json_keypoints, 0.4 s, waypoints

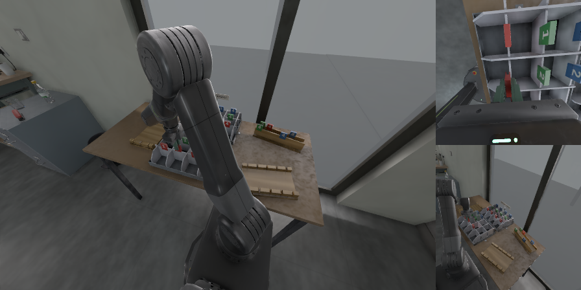R 334 402 131, 0 0 -100, 100 2 0, 10. Base. Head 19 46. Camera -94 29 690, 66 23 -72, 33 -95 0
{"arm": {"points": [333.1, 401.4, 251.0, 318.6, 401.3, 131.0, 348.9, 401.8, 131.1]}, "base": [0.0, 0.0, 0.000], "head": [0.332, 0.803]}

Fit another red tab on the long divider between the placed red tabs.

{"arm": {"points": [333.8, 399.6, 248.5, 324.2, 399.9, 128.5, 344.5, 400.2, 128.5]}, "head": [0.331, 0.803]}
